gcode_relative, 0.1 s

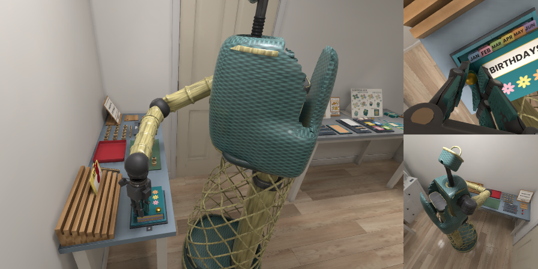R 350 405 881, 0 0 -100, -24 -97 0, 18. Base. Camera -16 912 1596, 23 -84 -50, -95 -30 8

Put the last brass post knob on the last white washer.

G91 G1 X0.1 Y-0.5 Z0.0 A0.0 B0.0 C-11.8 S0.0
